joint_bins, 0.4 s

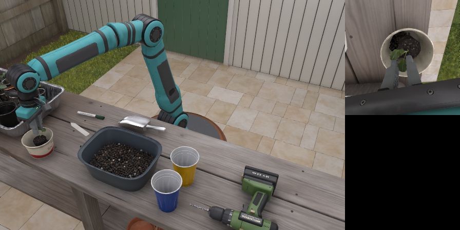R joints 18 9 84 -2 84 62, 727 -224 107, 3 -4 -100, 98 18 2, 15. Camera 1334 675 922, -69 -37 -62, -46 89 -2

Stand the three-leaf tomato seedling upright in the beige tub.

128 125 134 127 124 129 34
